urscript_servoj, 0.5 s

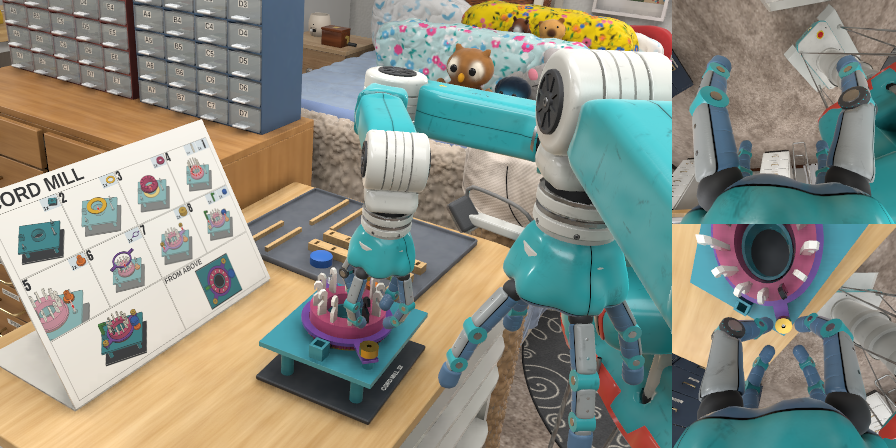R joints 83 53 -66 123 -88 98 132, 377 -173 882, 3 -9 -100, -69 71 -9, 36, tips 0 -25 123, 25 0 123, 0 24 123, -25 0 123. L joints 107 62 -58 126 -57 98 2, 304 160 1045, 0 0 -100, 0 -100 0, 126, tips 0 73 123, 73 0 123, 0 -73 123, -73 0 123. Torso joints 338. Base. Camera 520 581 1380, -10 -89 -44, -99 9 5
servoj([1.4515, 0.9322, -1.1441, 2.1452, -1.5439, 1.7094, 2.3108]) # right
rq_move(182) # right
set_thumb([0.000, -0.025, 0.123]) # right
set_index([0.025, 0.000, 0.123]) # right
set_middle([0.000, 0.024, 0.123]) # right
set_ring([-0.025, 0.000, 0.123]) # right
servoj([1.8629, 1.0814, -1.0207, 2.1934, -0.9942, 1.7171, 0.0416]) # left
rq_move(0) # left
set_thumb([0.000, 0.073, 0.123]) # left
set_index([0.073, 0.000, 0.123]) # left
set_middle([0.000, -0.073, 0.123]) # left
set_ring([-0.073, 0.000, 0.123]) # left
set_torso([0.338])
set_base([0.000, 0.000, 0.0000])

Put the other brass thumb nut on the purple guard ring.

servoj([1.3040, 1.3772, -0.9724, 2.3038, -1.4401, 1.6479, 1.6502]) # right
set_middle([0.000, 0.025, 0.123]) # right
set_ring([-0.024, 0.000, 0.123]) # right
servoj([1.8628, 1.0823, -1.0203, 2.1942, -0.9940, 1.7169, 0.0415]) # left
set_base([0.000, 0.000, 0.0002])
